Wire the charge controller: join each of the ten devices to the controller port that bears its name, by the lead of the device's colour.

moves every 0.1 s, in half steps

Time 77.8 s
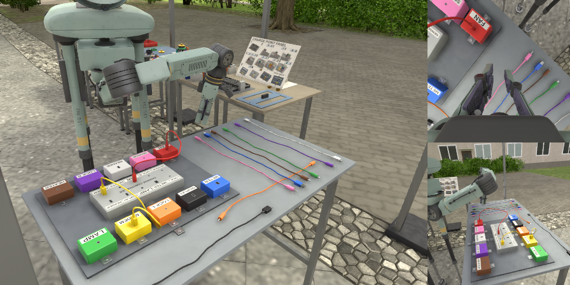C527 R492615528479598503514500599025e435563470

R529480450498484464500
R550488421499480478500
R564496401499478495500
R572500391499478502500
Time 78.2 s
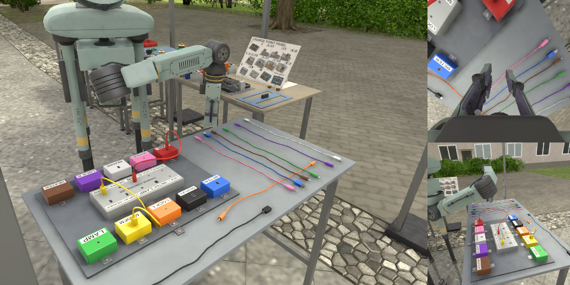C527 R502612512495600500500500600029e429567466

R572502391499476502500
R570504390499476502500
R567506391498476499500
R567508388500474496500
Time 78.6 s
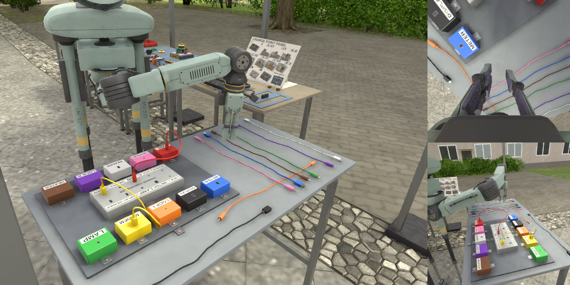C527 R517613489494600500483499598029e435571466

R563510386501472491500
R561514387501472487500
R558518383503472483500
R556522382508472479500
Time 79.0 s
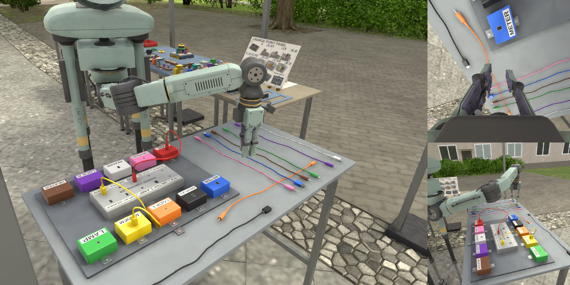C527 R530615464502600502463499593029e441577467

R553526385508472479500
R545536401505472484500
R540548419502472492500
R532562437496474502500
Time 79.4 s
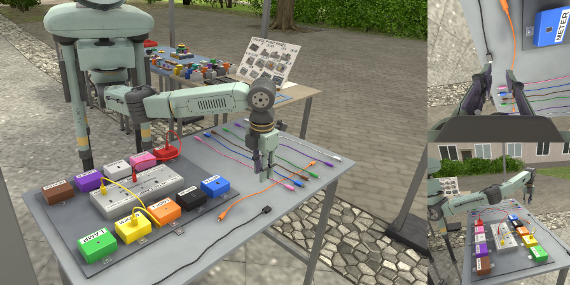C527 R540623443511599510444498583029e452583472

R520576465489478512500
R511570488485484514500
R506554497486490513500
R503532499491494508500
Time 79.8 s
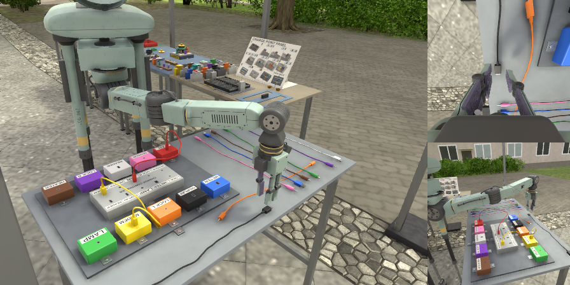C527 R542637438501600503434499575029e463588479

R502514501
R500506500497500501500
hold
hold
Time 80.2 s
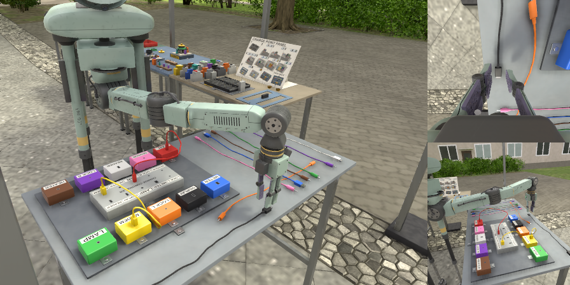C527 R542639438500600500434500575029e463589479

hold
R503510499
R503524499500498500500
R502538501
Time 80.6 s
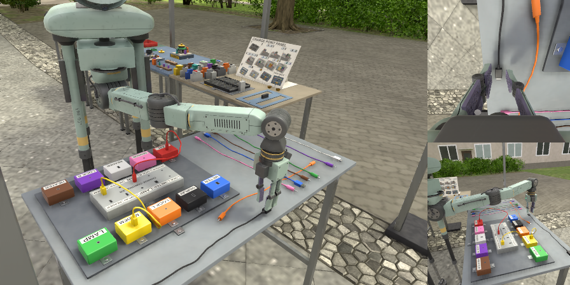C527 R543642438500600500433500574029e463590479

R502542501
R501536498
R500526500
R500514500
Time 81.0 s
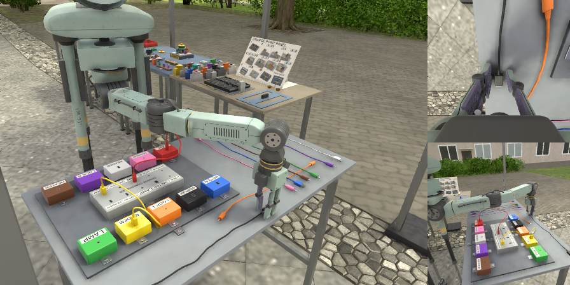C527 R543649438500600500433500574029e462594478

R502506501500500500486
hold
hold
hold
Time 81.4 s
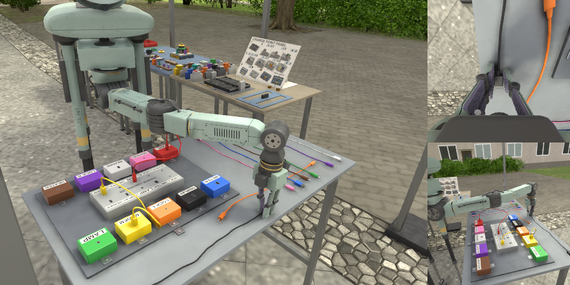C527 R543650438500600500433500574018e462594478

hold
hold
R500484500501506498496
R497464501501514498500
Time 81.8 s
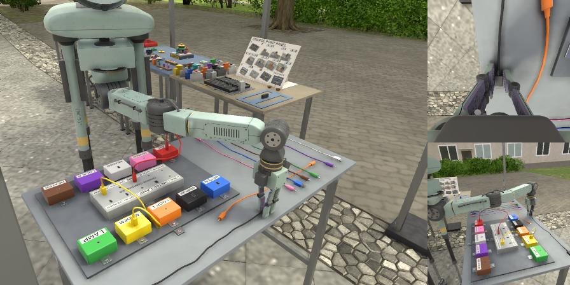C527 R543648438500600500435500576017e462594478

R491432508501528498500
R480414519501544498500
R456428540498558508500
R432452562495566520500
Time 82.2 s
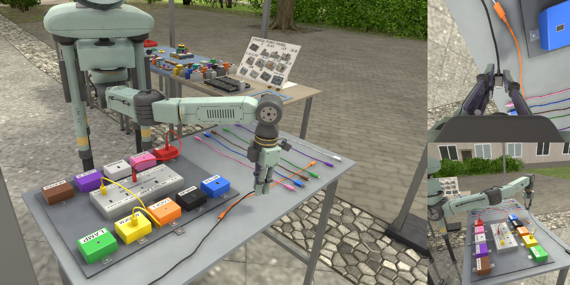C527 R536632444497600499466500594017e454586473

R419478576494570527500e447470472
R415492580496570530500e456460484
R412498581503570532500e459458490
R410500580506570529500e457470487
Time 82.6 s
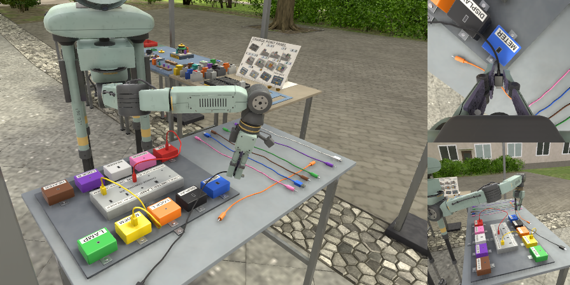C527 R518630461477597503518501598017e443577468

R411500578509570524500
R415502576511570520500
R426516568512568519500
R444532553513560514500
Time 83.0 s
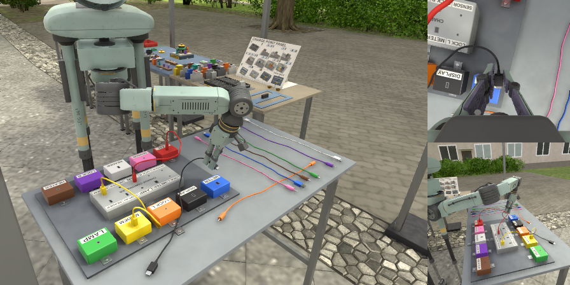C527 R501632476470593523562501578017e430575463

R471544527510542510500
R496544502506524506500
R509528492502512501500
R510506490498504496500
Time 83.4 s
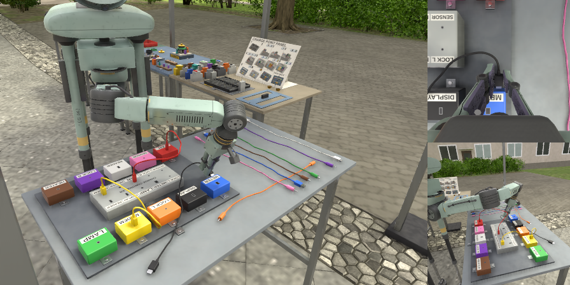C527 R499639477472591531575501567017e426580461

R509490492493500492500
R508484491490498490500
R512484486486500488500
R515486481486500488500
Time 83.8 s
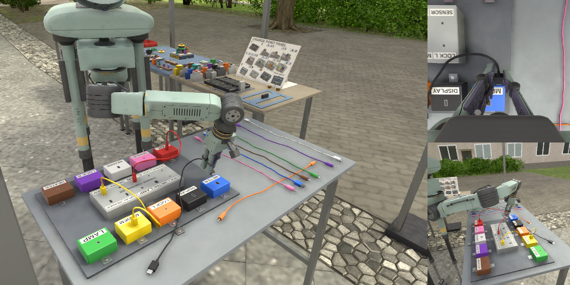C527 R501636476478594524574500567018e424577461

R516492479486500488500
R514494483488498489490
R509482489492486493500
R502468489497472498500
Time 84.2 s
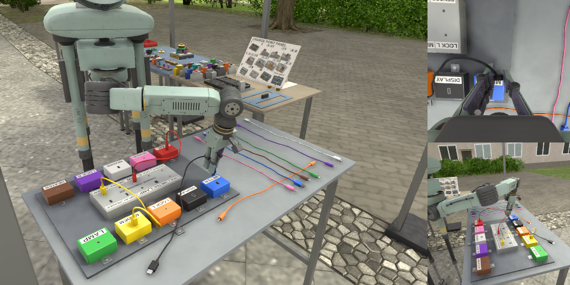C527 R503633473482597517570500572017e423574461

R490464481498454499500
R478470466500436500500
R472484452502428501500
R472496445501428503500
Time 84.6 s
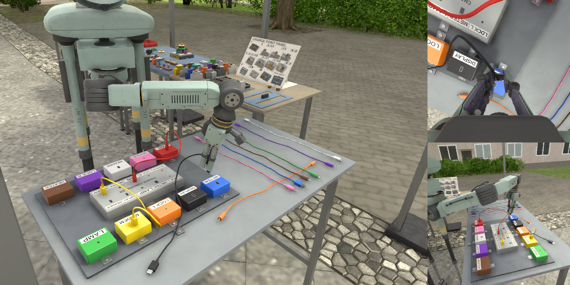C527 R498628465476597508530500595017e423573462

R469500441501424503500
R469500441499424502500
R470500439499424502500
R471500442499426502500
